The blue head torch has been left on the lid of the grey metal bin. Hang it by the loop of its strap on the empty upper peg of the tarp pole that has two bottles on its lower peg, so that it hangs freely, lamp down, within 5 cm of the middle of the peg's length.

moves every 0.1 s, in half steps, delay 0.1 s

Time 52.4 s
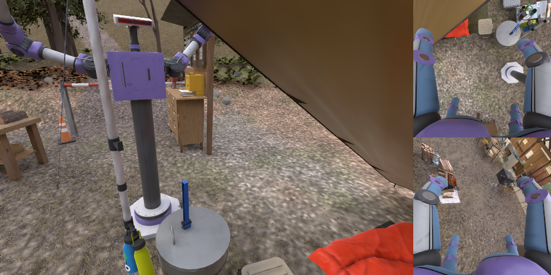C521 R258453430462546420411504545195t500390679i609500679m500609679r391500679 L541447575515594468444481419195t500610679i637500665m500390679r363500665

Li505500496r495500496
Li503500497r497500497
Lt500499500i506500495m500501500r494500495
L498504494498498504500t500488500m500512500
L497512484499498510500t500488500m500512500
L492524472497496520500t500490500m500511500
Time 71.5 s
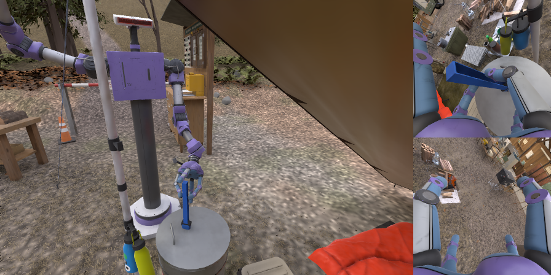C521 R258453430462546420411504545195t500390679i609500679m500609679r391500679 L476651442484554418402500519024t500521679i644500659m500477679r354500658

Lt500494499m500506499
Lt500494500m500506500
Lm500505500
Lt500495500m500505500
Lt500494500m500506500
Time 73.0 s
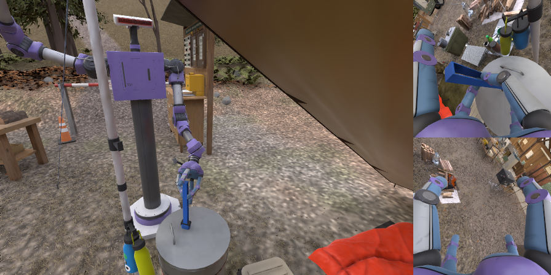C521 R258453430462546420411504545195t500390679i609500679m500609679r391500679 L476651442484554418402500519003t500509678i630500670m500487679r370500669

L501470492500506500500i495500503r508500504
L505452480502512502500r508500504
L508440469502520502500r507500504
L513424455500528502500i498500501
L517412447500534502500i498500501r504500502
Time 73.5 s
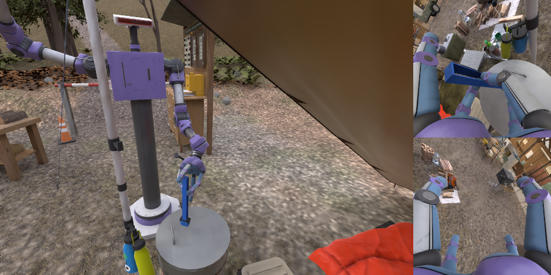C521 R258453430462546420411504545195t500390679i609500679m500609679r391500679 L476641437475555420405499530003t500509678i625500673m500487679r381500675

L514398441498534502500
L508392439496530500500i498500501
L496392440496524498500
L482396439498518498500
L460402436500514498500i498500501
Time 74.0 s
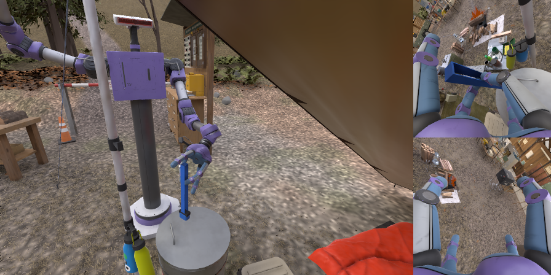C521 R259453430462546420411504545195t500390679i609500679m500609679r391500679 L477614422455553428415500553003t500509678i622500675m500487679r385500677

L444410437500510498500
L426422439502510498500
L416430443502512498500
L408436448500514498500
L405442454500516498500
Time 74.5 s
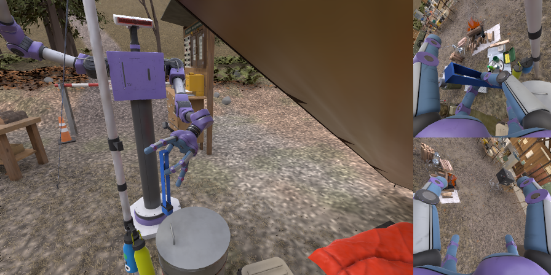C521 R258453430462547420411504545195t500390679i609500679m500609679r391500679 L459593406448554434422501562003t500509678i621500675m500487679r385500677

L406450464500520500500
L410456472498520500500
L425468481498518500500
L437476486500514500500
L455486489500508500500
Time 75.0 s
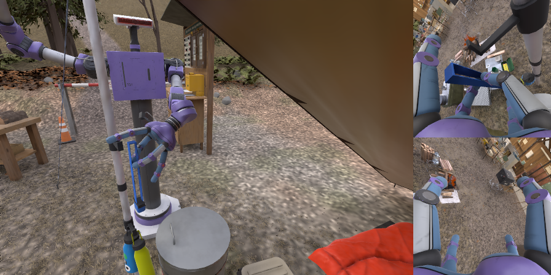C521 R258453430462547420411504545195t500390679i609500679m500609679r391500679 L436582398438554443433503574002t500509678i621500675m500487679r385500677

L467492492500504500500
L486496497500502500500
hold
L500500500
hold
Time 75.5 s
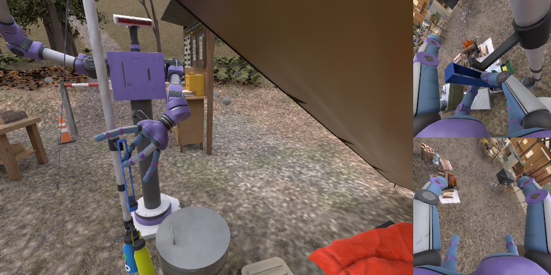C521 R258453430462546420411504545195t500390679i609500679m500609679r391500679 L430580397437554445435502576003t500509678i621500675m500487679r385500677

hold
L494500502498502500500
L490502505496502498500
L489502509
L489502513
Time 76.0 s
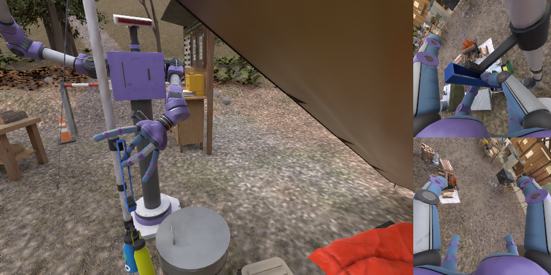C521 R258453430462546420411504545195t500390679i609500679m500609679r391500679 L429580398437554444436504577003t500509678i621500675m500487679r385500677

L489502513
L491500511
L495500508
L501500508
L503500508
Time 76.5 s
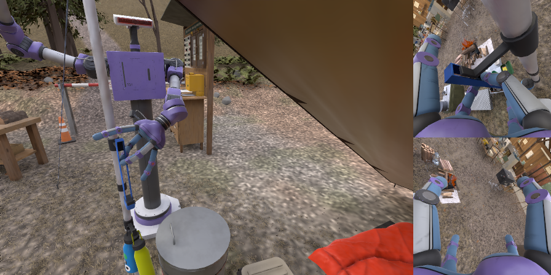C521 R258453430462546420411504545195t500390679i609500679m500609679r391500679 L427581400437554444436504577003t500509678i621500675m499486680r385500677

L503500508
L500498506
L498498506
L492500506
L490500507
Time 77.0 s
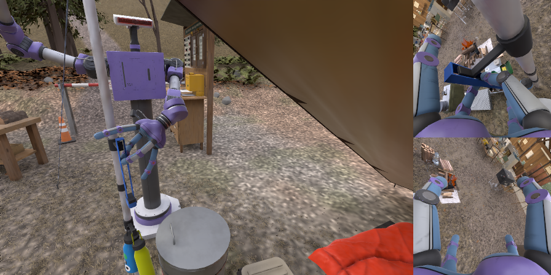C521 R258453430462546420411504545195t500390679i609500679m500609679r391500679 L427581402437554444436504577003t500509678i621500675m499486680r385500677

hold
hold
hold
L491500511498504498500
L483500521496508496500
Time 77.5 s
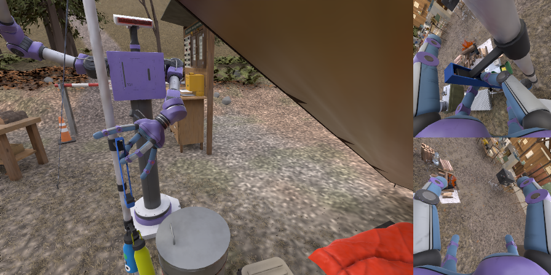C521 R258453430462546420411504545195t500390679i609500679m500609679r391500679 L426581403437554444436504577003t500509678i621500675m500486679r385500677

L481508523
L485516519498504498500
L493528510
L498534504
L500534500
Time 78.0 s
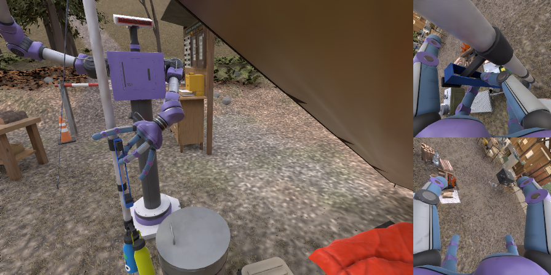C521 R258453430462546420411504545195t500390679i609500679m500609679r391500679 L422585408436554446440508579003t500509678i621500675m500486679r385500677

L500528500
L500516500
hold
hold
hold
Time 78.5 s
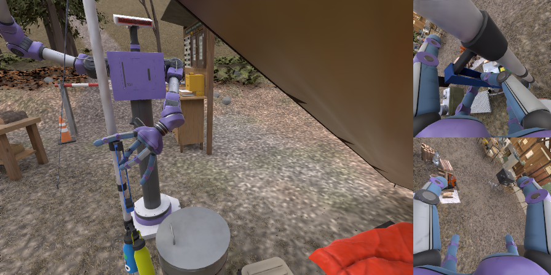C521 R258453430462546420411504545195t500390679i609500679m500609679r391500679 L422590408435554446440508579003t500509678i621500675m500486679r385500677

L500500500t500493495i501500499m500515490r497500499
Lt500509500i511500493m500499496r486500493
Lt500522501i521500486m500478501r475500485
Lt500525502i522500485m500478501
Lt500521501i515500488m500476502r484500488
Lt500512500i507500494m500488500r491500493
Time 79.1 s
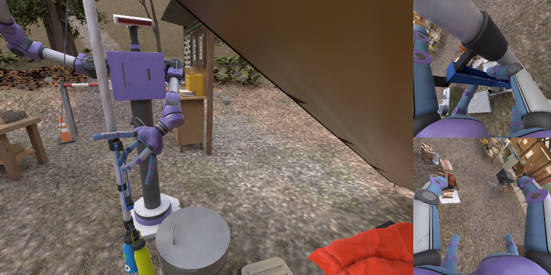C521 R258453430462546420411504545195t500390679i609500679m500609679r391500679 L422590407435554446440508579043t500532679i642500661m500469679r361500663

hold
hold
Lt500502501
Lt500502501
hold
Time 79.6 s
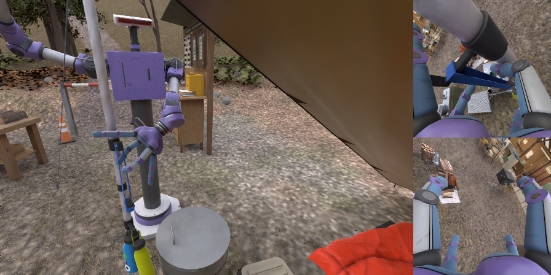C521 R258453430462546420411504545195t500390679i609500679m500609679r391500679 L422590407435554446440508579059t500539679i646500657m500461679r354500658

hold
Lt500502500
hold
L504498504
L515494513t500502501
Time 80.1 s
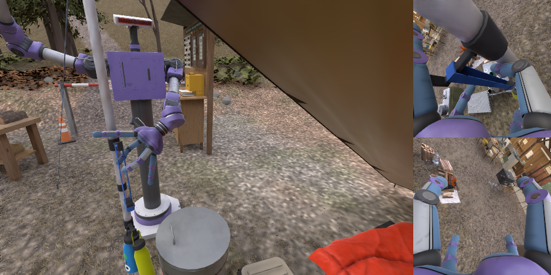C521 R258453430462546420411504545195t500390679i609500679m500609679r391500679 L422590408435554446440508579059t500540678i646500657m500461679r354500658

L525490520
L532488524t500499500
L538484530
L548480537
L563474544
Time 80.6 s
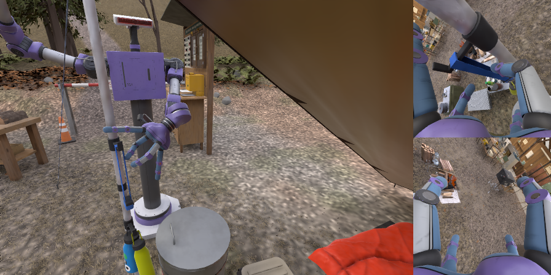C521 R258453430462546420411504545195t500390679i609500679m500609679r391500679 L430586414436554445439508579060t500540679i646500657m500461679r354500658

L573474549
L575472547
L567476540
L552480529
L537486520
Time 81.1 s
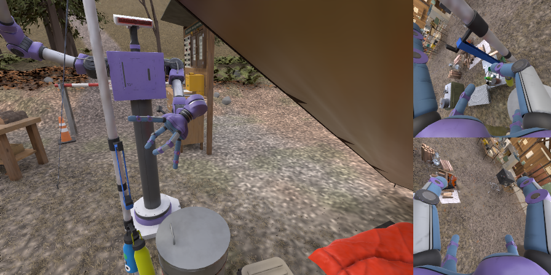C521 R258453430462546420411504544195t500390679i609500679m500609679r391500679 L448580425436554445439508579060t500540679i646500657m500461679r354500658

L523492513
hold
hold
hold
hold
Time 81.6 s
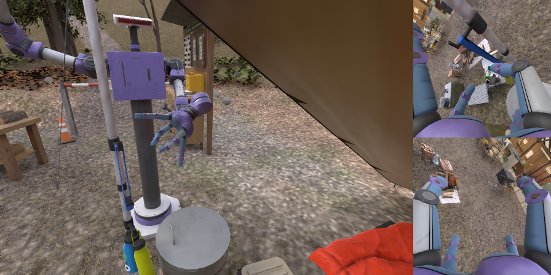C521 R258453430462546420411504545195t500390679i609500679m500609679r391500679 L452578428436554446440508579060t500540679i646500657m500461679r354500658

hold
hold
hold
hold
hold
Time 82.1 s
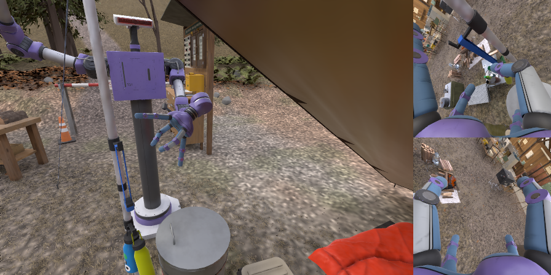C521 R258453430462546420411504545195t500390679i609500679m500609679r391500679 L452578428435554446440508579060t500540679i646500657m500461679r354500658

hold
hold
hold
hold
hold
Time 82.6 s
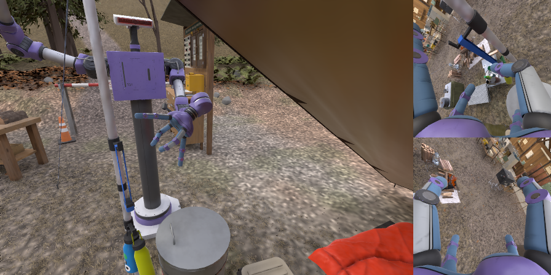C521 R258453430462546420411504545195t500390679i609500679m500609679r391500679 L452578428435554446440508579060t500540679i646500657m500461679r354500658

hold
hold
hold
hold
hold
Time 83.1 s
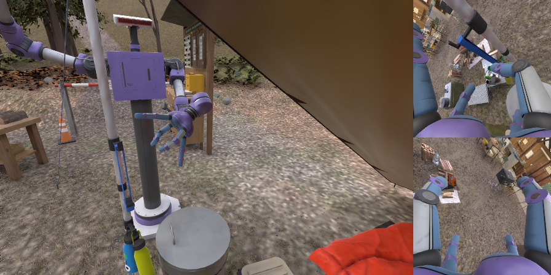C521 R258453430462546420411504545195t500390679i609500679m500609679r391500679 L452578428435554446440508579060t500540679i646500657m500461679r354500658

hold
hold
hold
hold
hold
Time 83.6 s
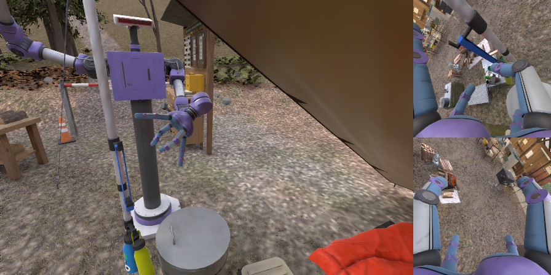C521 R258453430462546420411504545195t500390679i609500679m500609679r391500679 L452578428435554446440508579060t500540679i646500657m500461679r354500658

hold
hold
hold
hold
hold
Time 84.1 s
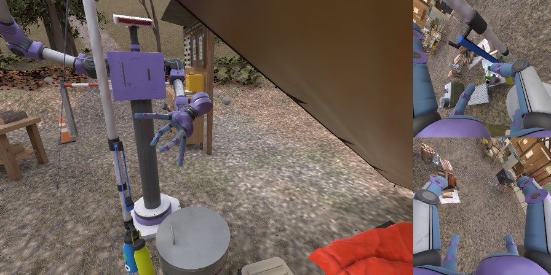C521 R258453430462546420411504545195t500390679i609500679m500609679r391500679 L452578428435554446440508579060t500540679i646500657m500461679r354500658

hold
hold
hold
hold
hold
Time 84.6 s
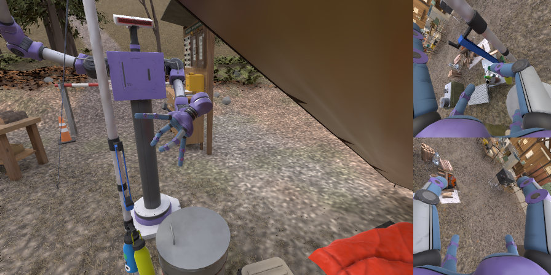C521 R258453430462546420411504545195t500390679i609500679m500609679r391500679 L452578428436554446440508579060t500540679i646500657m500461679r354500658

hold
hold
hold
hold
hold
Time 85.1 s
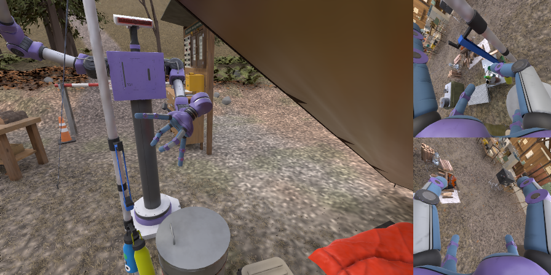C521 R258453430462546420411504545195t500390679i609500679m500609679r391500679 L452578428436554446440508579060t500540679i646500657m500461679r354500658

hold
hold
hold
hold
hold
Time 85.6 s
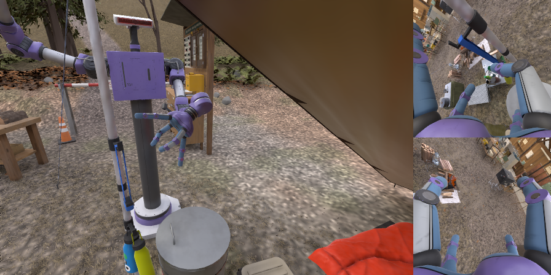C521 R258453430462546420411504545195t500390679i609500679m500609679r391500679 L452578428436554446440508579060t500540679i646500657m500461679r354500658

hold
hold
hold
hold
hold
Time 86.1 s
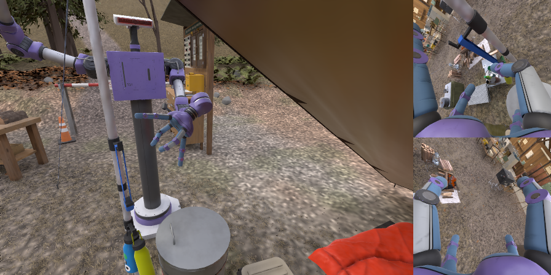C521 R258453430462546420411504545195t500390679i609500679m500609679r391500679 L452578428436554446440508579060t500540679i646500657m500461679r354500658

hold
hold
hold
hold
hold
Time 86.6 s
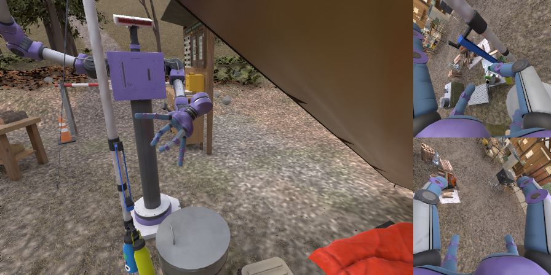C521 R258453430462546420411504545195t500390679i609500679m500609679r391500679 L452578428436554446440508579060t500540679i646500657m500461679r354500658

hold
hold
hold
hold
hold
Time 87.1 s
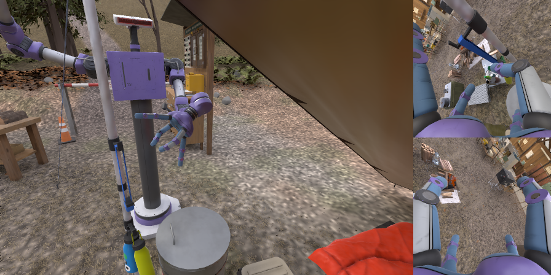C521 R258453430462546420411504545195t500390679i609500679m500609679r391500679 L452578428436554446440508579060t500540679i646500657m500461679r354500658

hold
hold
hold
hold
hold
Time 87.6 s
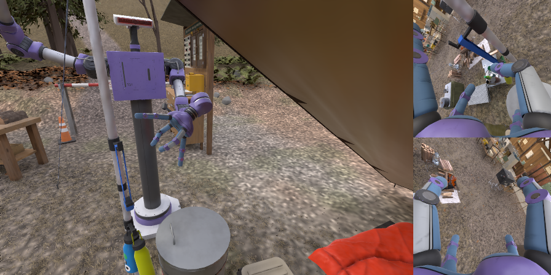C521 R258453430462546420411504545195t500390679i609500679m500609679r391500679 L452578428436554446440508579060t500540679i646500657m500461679r354500658

hold
hold
hold
hold
hold
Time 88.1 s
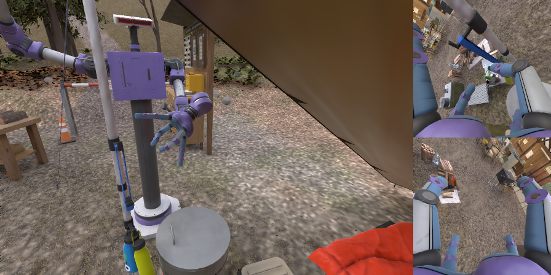C521 R258453430462546420411504545195t500390679i609500679m500609679r391500679 L452578428436554446440508579060t500540679i646500657m500461679r354500658

done
